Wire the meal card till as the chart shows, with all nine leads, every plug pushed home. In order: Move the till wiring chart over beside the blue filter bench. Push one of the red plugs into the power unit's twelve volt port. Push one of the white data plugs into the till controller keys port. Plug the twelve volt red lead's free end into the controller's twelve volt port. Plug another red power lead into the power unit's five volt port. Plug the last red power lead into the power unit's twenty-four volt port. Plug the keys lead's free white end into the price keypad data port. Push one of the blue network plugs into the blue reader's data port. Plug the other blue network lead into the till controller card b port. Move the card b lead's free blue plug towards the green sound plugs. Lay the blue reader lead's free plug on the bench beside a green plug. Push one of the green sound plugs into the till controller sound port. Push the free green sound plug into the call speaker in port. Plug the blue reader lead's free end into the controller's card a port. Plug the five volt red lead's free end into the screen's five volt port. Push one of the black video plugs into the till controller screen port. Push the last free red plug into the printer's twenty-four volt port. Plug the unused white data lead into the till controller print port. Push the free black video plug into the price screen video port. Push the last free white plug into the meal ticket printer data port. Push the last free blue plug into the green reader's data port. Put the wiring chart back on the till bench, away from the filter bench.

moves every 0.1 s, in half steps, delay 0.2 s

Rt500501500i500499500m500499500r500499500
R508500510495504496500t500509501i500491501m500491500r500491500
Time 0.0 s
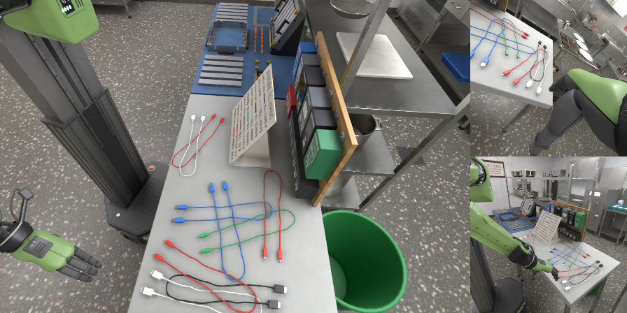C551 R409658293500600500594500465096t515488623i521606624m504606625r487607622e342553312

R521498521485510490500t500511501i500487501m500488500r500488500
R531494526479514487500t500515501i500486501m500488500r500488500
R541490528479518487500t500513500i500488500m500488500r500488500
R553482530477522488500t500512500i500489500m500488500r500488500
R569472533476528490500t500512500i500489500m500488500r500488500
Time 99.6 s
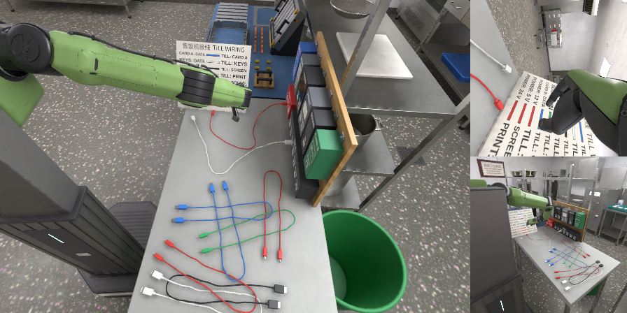C551 R485664465499562578402485511015t515526624i515568626m507544574r490540566e481591380

R502502501
R502502501
hold
hold
hold
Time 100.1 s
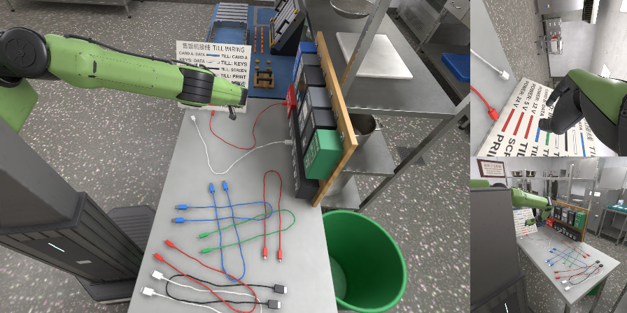C551 R482665466496562578401485507015t515526624i515568626m507544574r490540566e481591380

hold
hold
hold
hold
hold
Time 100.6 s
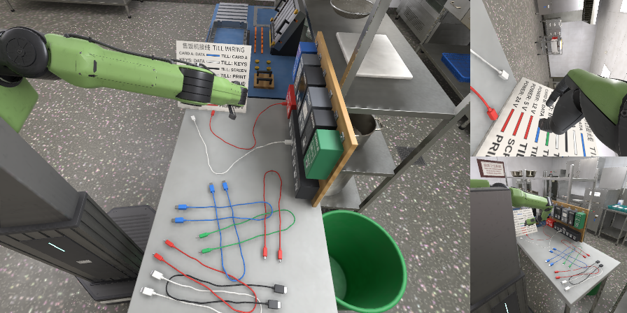C551 R481665466496562578401485507015t515526624i515568626m507544574r490540566e481591381

R500502500 B500500500
R500510500e500512500
R500526500e500526500
R500542500e501540498
R499552502e499548497
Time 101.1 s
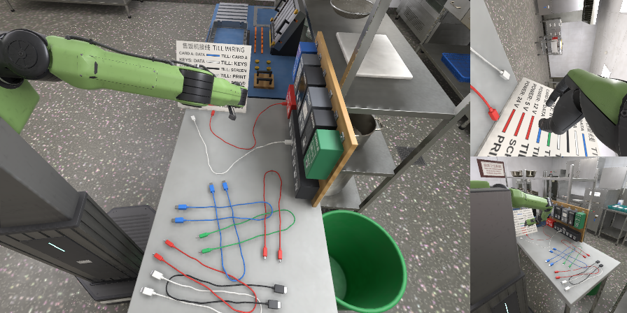C551 R481667466496562578401485507015t515526624i515568626m507544574r490540566e481594381

R499554502e499548497
R502552501e499548497
R502548501e499546497
R501546503e500544500
R501540503e501540503
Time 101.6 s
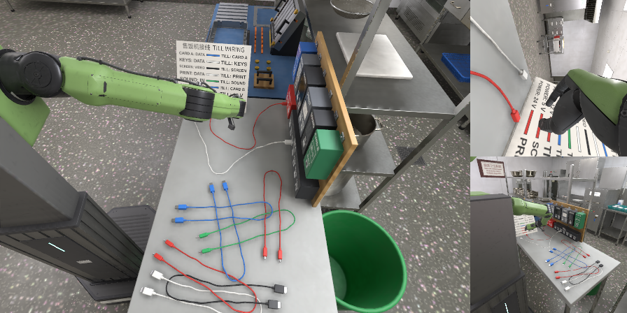C551 R481680466497562578401485508015t515526624i515568626m507544574r490540566e480605381

R501526503e500532504
hold
hold
hold
hold
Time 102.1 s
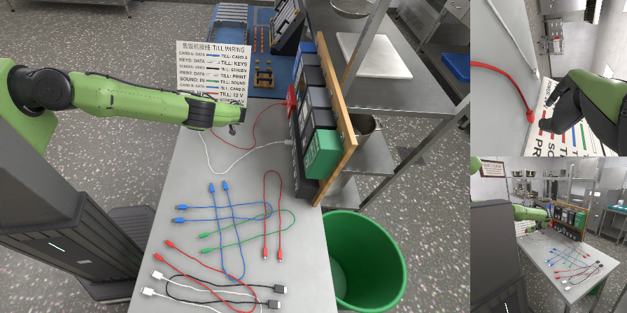C551 R482687467496562578401485507015t515526624i515568626m507544574r490540566e481614381

hold
R495492504497494496500
R490486506494490495500
R490502506496496491500
R492520503498504490500
R496518498
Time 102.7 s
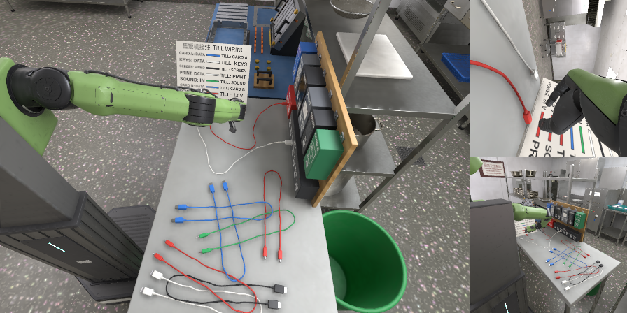C551 R481685467494564577401487504015t515526624i515568626m507544574r490540566e481610383

R499506497501502498500
hold
R499500502
hold
hold
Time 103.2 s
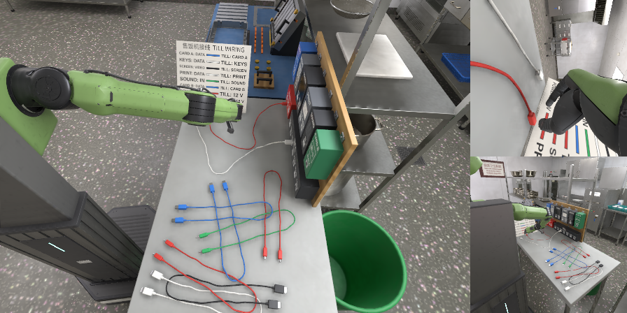C551 R480688467499564577401492505015t515526624i515568626m507544574r490540566e481611382

R502510505503506495500
R501522512505512491500
R501526512506516489500
R500524509505514491500
R499520506504512493500
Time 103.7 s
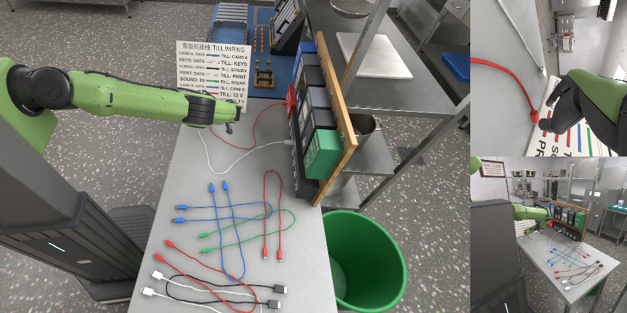C551 R480691469505563578401495510015t515526624i515568626m507544574r490540566e481612381

R498518504503510495500t500504500i500495500
R499512502503506495500t500505500
R499508502502504496500t500505500i500494500
Rt500504500i500494500
Rt500504500i501494500
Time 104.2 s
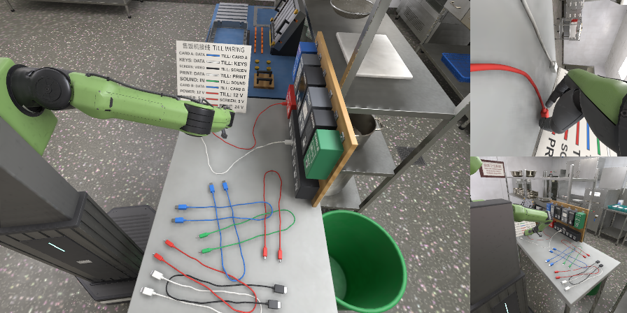C551 R481696470517559579402501520011t515529624i516565626m507544574r490540566e480617378

Rt500504500i501493500
Rt500504500i501492499
Rt500505500i501491499
Rt500505498i501491497m500500499
Rt501511496i502486495m500500497r500501498
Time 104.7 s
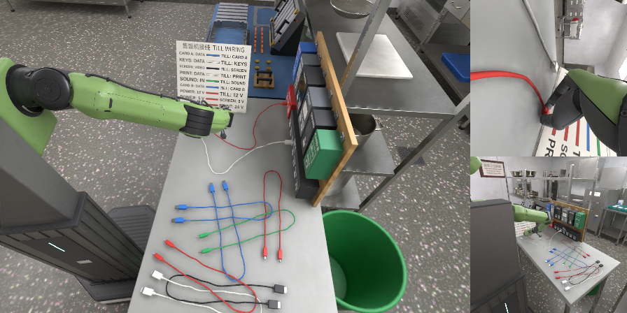C551 R480696470518559579402501521003t515534625i515560627m507544575r490540566e480618378

R503498499497498501500t502518493i504480491r500500497
R503490499495496504500t502520493i504478491m500500497r500500497
R503476499494492508500t502517494i503482493m500500497r500500497
R503466499493488510500t501511497i500489496m500500497r500500497
R502460501492486511500t502508497i499490496m500500497r500500497
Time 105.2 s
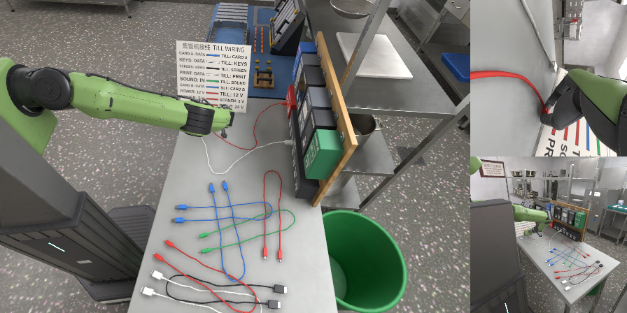C551 R481695470514561578402499519001t515535624i518557626m507544571r490540563e480615380

R502460501492488511500m500500497r500501497
R502476501496492507500m500500497r500501497
R500492500t502510497i502491497m500500497
Rm500500497r500501498
hold
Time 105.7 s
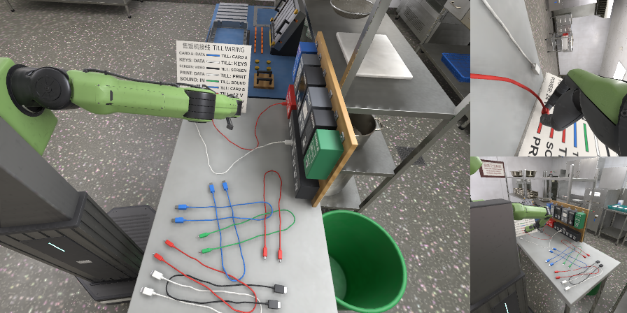C551 R481687470502566575401492509002t515534624i516557626m507544566r490541558e481609384

R503498499i501491497m500501498r500501499
R525484495495502504500
R549470492491504509500
R569470489490512506500
R580478490489520503500
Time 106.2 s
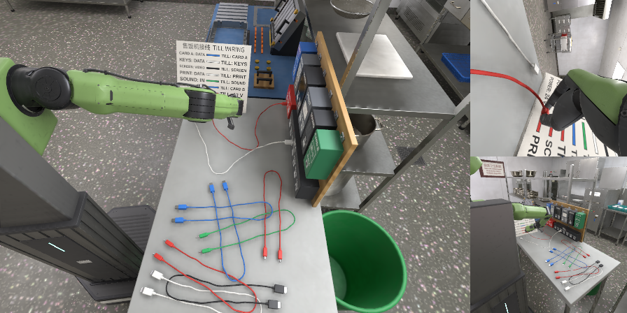C551 R485684470501567574401490510002t515534624i516557626m507545563r490543556e481608385

R582482493489526499500t502512496i502489496
R582482498492528498500t502510497i501491497r500501499
R576486501495530497500
R570490505496532495500
R565492509495532493500
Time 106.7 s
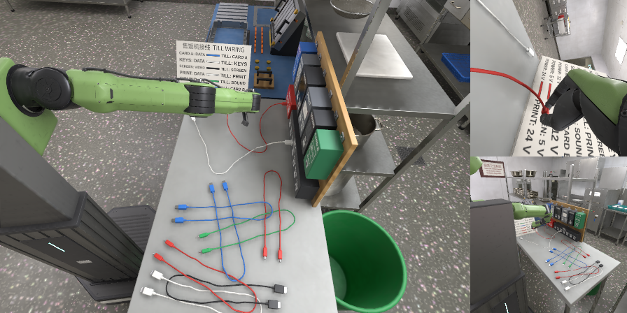C551 R507679467514574566406490532002t516534624i516557626m507545563r490543556e482606387

R560492511496532491500
R556496509497530492500
R554498508498530490500
R552498509498530490500
R547498509498530490500
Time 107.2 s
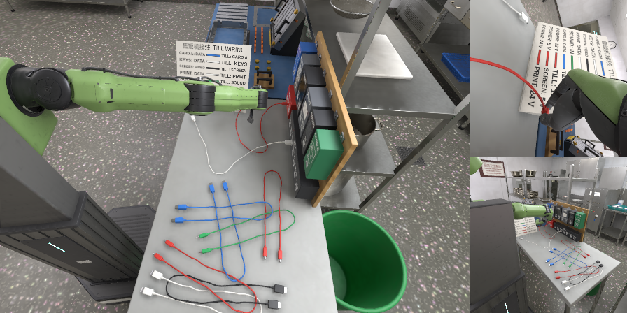C551 R523677469535575557417496556002t516534624i516557626m507545563r490544555e482606388

R544500507498530490500
R542500506499530488500
R537500506499530488500
R530500507498530490500
R524502506498530490500
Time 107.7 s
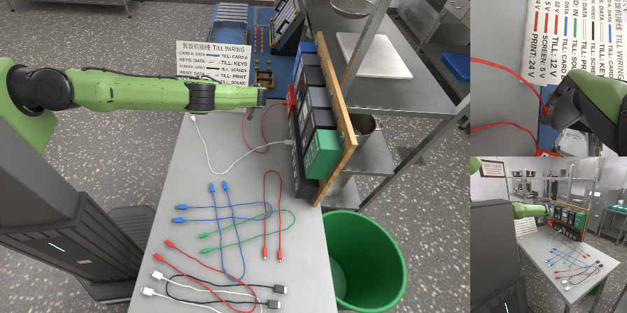C551 R537676470556571543436504577002t516534624i516557626m507545563r490544555e482605388

R517504507501530489500
R508506506501530489500
R503504504503530490500
R503502499506530489500t500509498
R505498496506530489500
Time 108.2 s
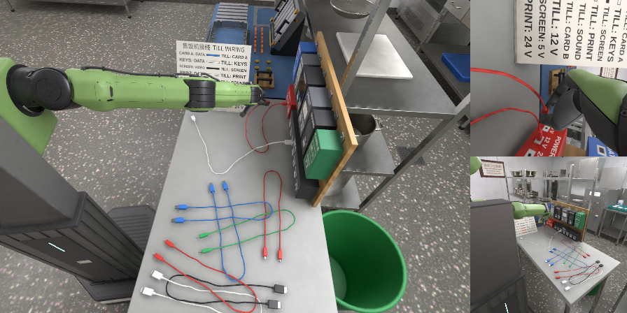C551 R543677471574564522464509593002t516534624i516557626m507545563r490544555e482603389

R508496493507530490500
R511494488507528490500
R514494482506530492500
R512494477508530493500e499506497
R500506469507528495500
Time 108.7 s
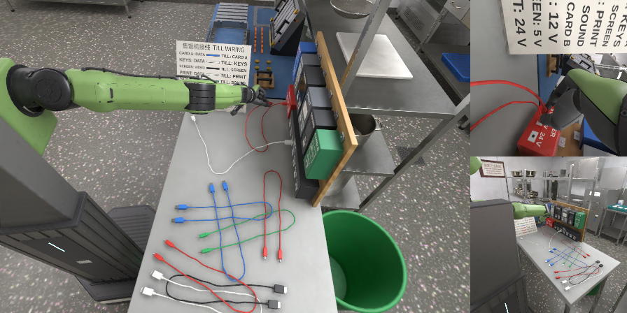C551 R545676469582557505489506599002t516534624i516557626m507545563r490544555e482605388

R493518458505526498500
R498532447502518505500
R511538445497510510500
R530522455495504509500t501512496i502489496
R543502468t501510497i502491497
